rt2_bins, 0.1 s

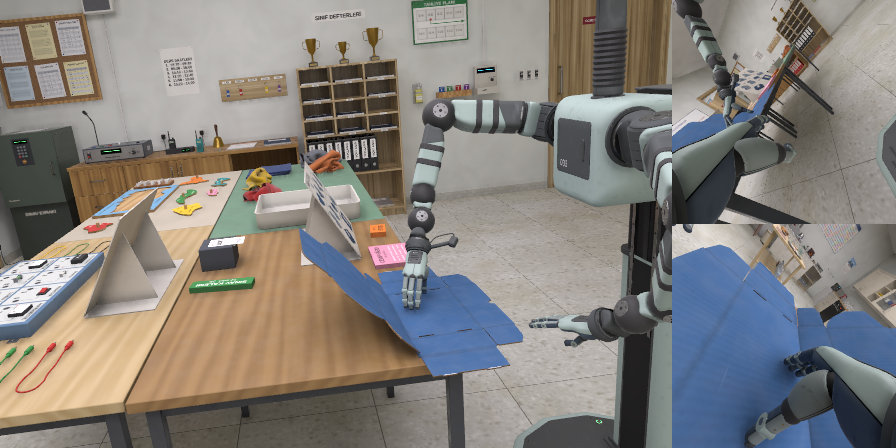R 483 -59 792, 3 4 -100, 45 89 5, 81, tips 12 -11 103, 18 89 104, 3 90 106, -11 90 102. L 223 186 741, 13 -26 -96, -43 86 -29, 58, tips 24 -54 94, 23 -121 81, 3 -129 85, -15 -122 82. Base. Camera 747 1166 1355, -6 -96 -27, -99 9 -10

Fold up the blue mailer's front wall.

0 128 128 128 128 128 128 23 128 128 128 128 128 128 128 128 128 128 128 128 136 116 120 127 128 128 71 128 128 128 128 128 128 128 128 128 128 128 128 128 128 128
